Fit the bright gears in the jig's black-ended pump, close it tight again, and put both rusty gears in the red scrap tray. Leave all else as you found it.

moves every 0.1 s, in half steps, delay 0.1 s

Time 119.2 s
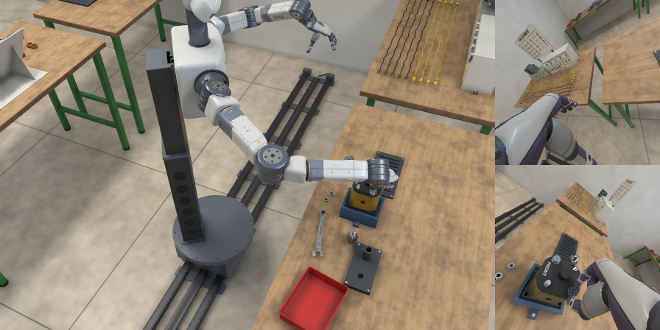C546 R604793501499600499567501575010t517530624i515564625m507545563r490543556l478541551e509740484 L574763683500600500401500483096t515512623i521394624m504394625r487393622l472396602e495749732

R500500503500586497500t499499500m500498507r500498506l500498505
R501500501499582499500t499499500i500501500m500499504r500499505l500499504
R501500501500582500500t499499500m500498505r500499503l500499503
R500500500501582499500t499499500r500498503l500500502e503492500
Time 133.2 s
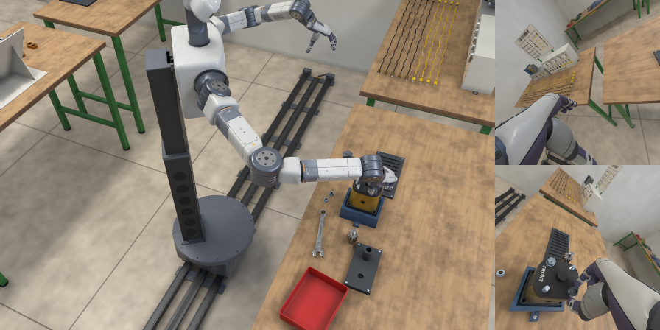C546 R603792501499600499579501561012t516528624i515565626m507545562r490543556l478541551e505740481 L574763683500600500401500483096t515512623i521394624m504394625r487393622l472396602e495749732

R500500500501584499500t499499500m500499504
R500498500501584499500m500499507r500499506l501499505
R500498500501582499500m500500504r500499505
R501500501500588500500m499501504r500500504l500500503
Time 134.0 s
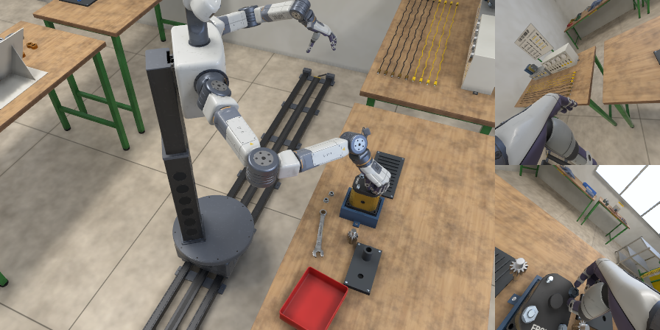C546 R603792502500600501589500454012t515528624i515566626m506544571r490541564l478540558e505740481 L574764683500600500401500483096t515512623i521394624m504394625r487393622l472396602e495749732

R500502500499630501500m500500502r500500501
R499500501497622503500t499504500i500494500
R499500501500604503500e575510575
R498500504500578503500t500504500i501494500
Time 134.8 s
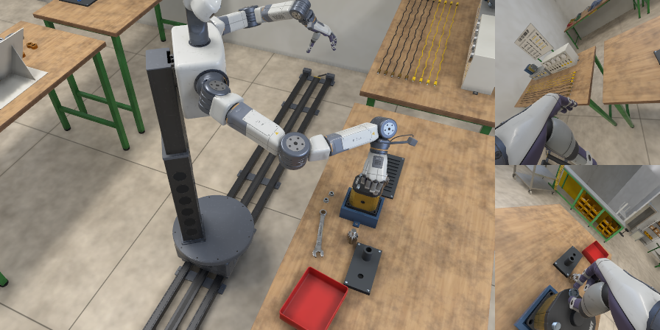C546 R603792502500600500473500404006t515532624i516561625m506544574r490540566l479540559e530745504 L574764683500600500401500483096t515512623i521394624m504394625r487393622l472396602e495749732

Rt501513496i502485495m500500497r500500497
Rm500500497r500500497l501500498
Rm500500497r500500497l501501498
R499500501500498500500m500500497r500500497l501501498
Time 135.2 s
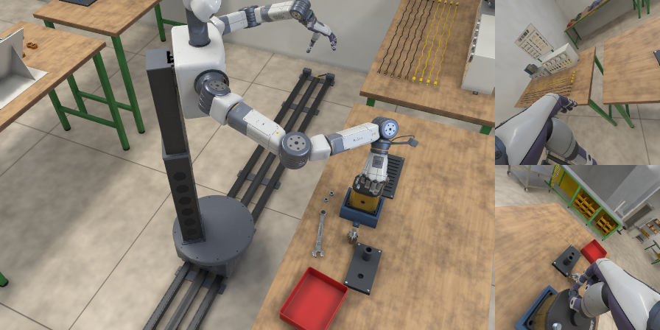C546 R603792502500600500471500404004t515533624i516560625m506544570r490540562l479540556e530745504 L574764683500600500401500483096t515512623i521394624m504394625r487393622l472396602e495749732

R499500501500494500500m500500497r500500497l500500498
R500500500500476500500m500500497r500501497l500500498
R500500500500450500500
R500500500500416500500t501511497i502487496m500500497r500501498l500501498
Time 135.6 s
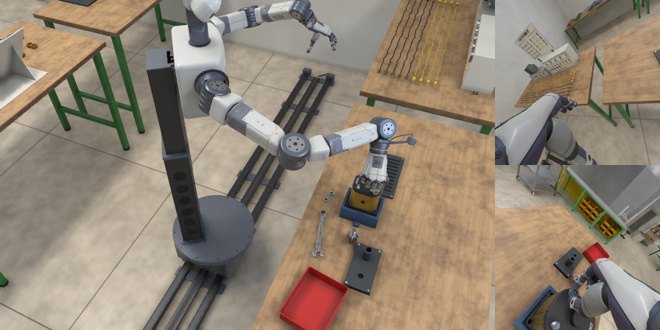C546 R603792502500600500481500402004t515533624i516559625m507544566r490541559l479540553e529745503 L574764683500600500401500483096t515512623i521394624m504394625r487393622l472396602e495749732

R500500500501392499500t501510497i502488496m500500497r500501498e425484422
R500500500503376500500
R500500500501372501500t501512497i502487496m500501498r500501499l500501499
R500500500500374500500t500513496i502486495r499501499
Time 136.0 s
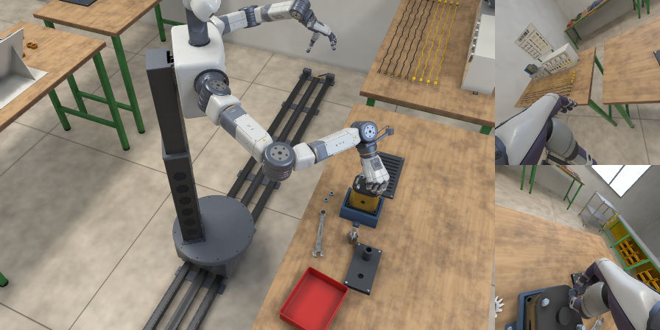C546 R603792502499600500552500415005t516532624i516559625m507545563r490542557l478541551e517742489 L574763683500600500401500483096t515512623i521394624m504394625r487393622l472396602e495749732

R500500500501380499500
R500500500501390499500
R499500499501402499500
R499500499501412499500
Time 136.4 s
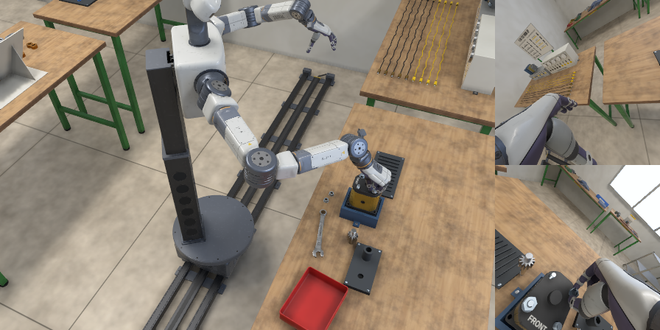C546 R603792502499600499598500478005t515533624i516560625m507545562r490543556l478542551e502738480 L574764683500600500401500483096t515512623i521394624m504394625r487393622l472396602e495749732

R500500497503416500500e497492497
R500500497503418500500
R501498499503420500500
R501498499501416501500
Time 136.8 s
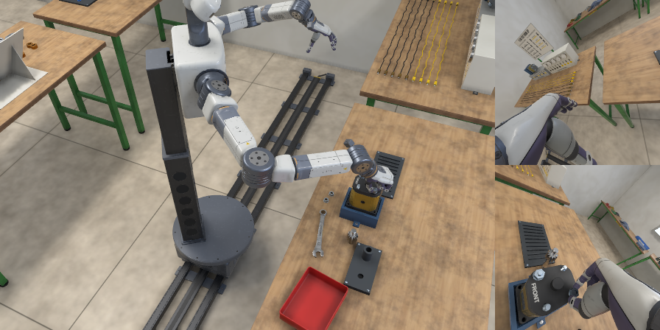C546 R603792502500600499594500535005t516533624i516560625m507545562r489543556l478542551e500737479 L574764683500600500401500483096t515512623i521394624m504394625r487393622l472396602e495749732

R501498499501408501500
R501496499501400501500
R501496499503404500500
R501498499503412500500
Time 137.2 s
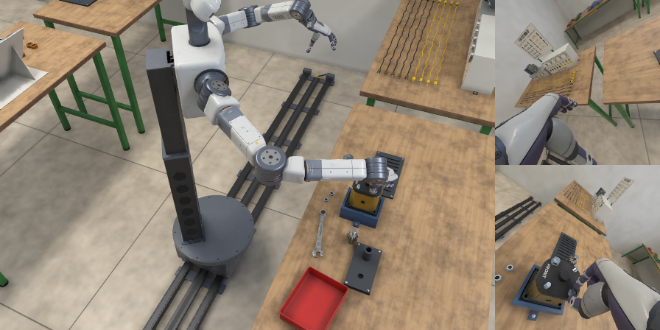C546 R603792502500600499562501579005t516533624i516560625m507545562r489543556l478542551e510741485 L574764683500600500401500483096t515512623i521394624m504394625r487393622l472396602e495749732

R501498499500418500500t498512496
R500496500499442501500
R500496500500474503500
R500494500
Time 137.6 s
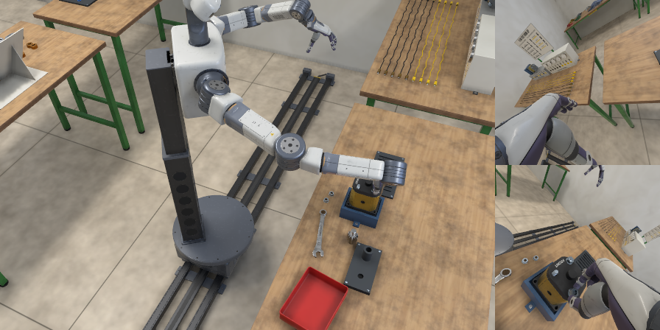C546 R603791502501600500511500599005t516533624i516560625m507545562r489543556l478542551e527741499 L574764683500600500401500483096t515512623i521394624m504394625r487393622l472396602e495749732

R500494497
R499488499
R500484500
R500486500500500500500t500510497i502487496
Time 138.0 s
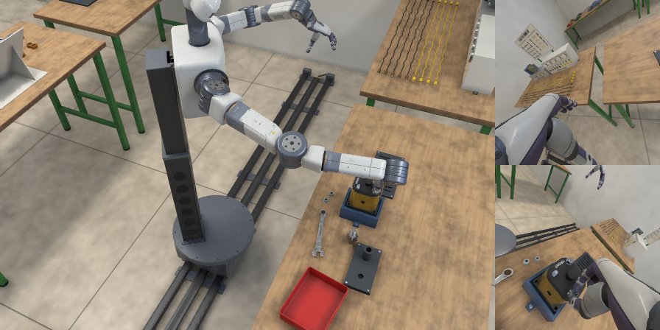C546 R603790502500600500511500599005t514533624i516559625m507545562r489543556l478542551e528740500 L574763683500600500401500483096t515512623i521394624m504394625r487393622l472396602e495749732

R500492500t500506498i501492497
R500498500t500504499i501494498m500499501
Rt501505499m500499502r500500501l501499501
hold
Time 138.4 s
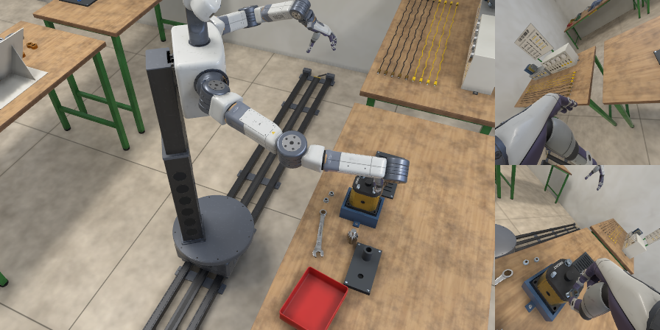C546 R603788502500600500510500599006t513531624i516559625m507545563r489543556l478542551e528740500 L574764683500600500401500483096t515512623i521394624m504394625r487393622l472396602e495749732

R497494506500504500500i501495499r500500501
R489482518500512500500e465496459
R477472532500522500500
R465474548500534500500t502506498i501493498m500500501r500500501l500500501
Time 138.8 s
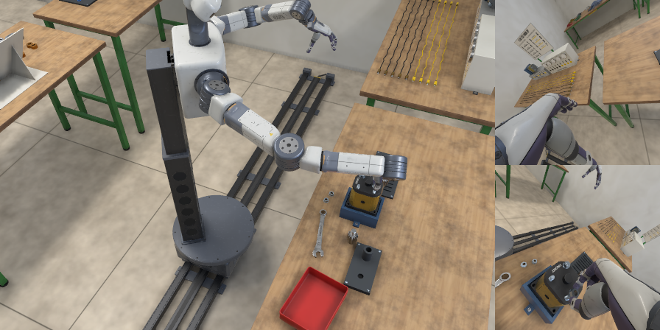C546 R602786504500600500515500599005t513532624i516560626m507544564r490542557l479541552e525740497 L574764683500600500401500483096t515512623i521394624m504394625r487393622l472396602e495749732

R458480561500540500500t502508498i501492497r500501500
R453486570500548500500t501509498i501490497m500500499l500500499
R447490581501556499500t501511497i501489496r500501498
R443504588501566499500t502513496i502488496
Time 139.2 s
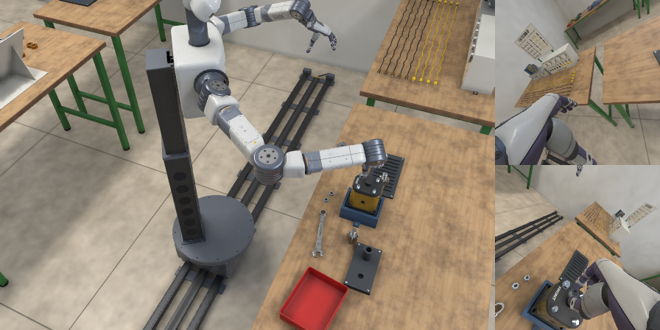C546 R594783516500600498543502590005t514532624i516559625m507544564r490543557l478541552e509739484 L574763683500600500401500483096t515512623i521394624m504394625r487393622l472396602e495749732

R444530584503570500500t502514496i502487496m500501499
R450554573503570500500l500501500
R462576556501568499500t502513496i502487495
R471588546501568499500
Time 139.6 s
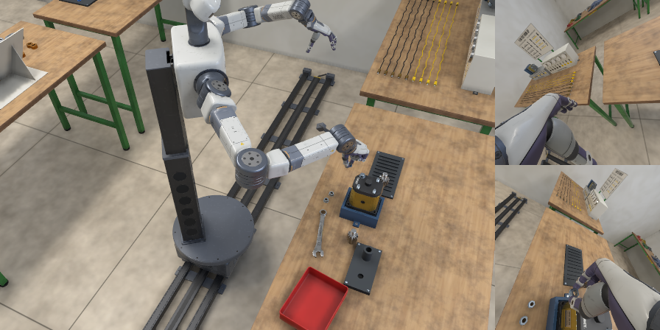C546 R585788530499600499575501566005t514533624i516559626m507545563r490543556l478541551e496735476 L574763683500600500401500483096t515512623i521394624m504394625r487393622l472396602e495749732

R479598536501566499500
R480608535501568499500
R480612532501570499500
R482614533501570499500e544564533
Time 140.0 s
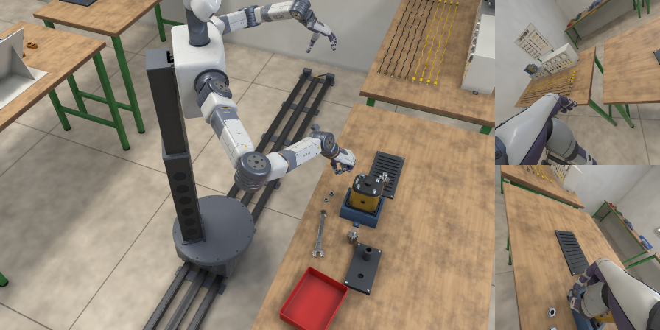C546 R580806538499600499597501526005t514532624i516559625m507545563r490543556l478542551e496740477 L574764683500600500401500483096t515512623i521394624m504394625r487393622l472396602e495749732

R486602526499558499500e544560536
R491584517499542499500
R494568508499524499500t502511497i502489497
R497554503500510500500t502509497i502491497
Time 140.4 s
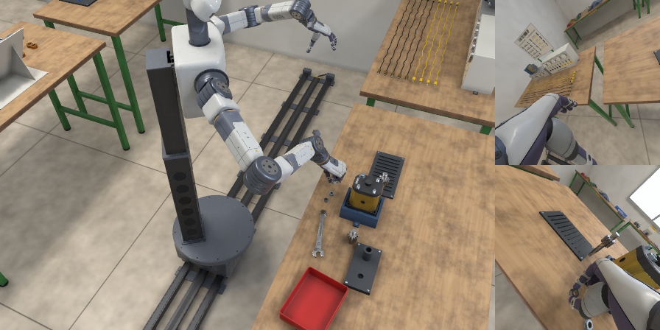C546 R576828543500600500599500485005t514532624i516559625m507545563r490543556l478542551e504751483 L574764683500600500401500483096t515512623i521394624m504394625r487393622l472396602e495749732

R499534501t501505499i501495499
R500518500m500499501r500499501l501499501
Rt500503499i500497499r500499500
R500504500t500501500i500501500m500501500r500500499l500501500
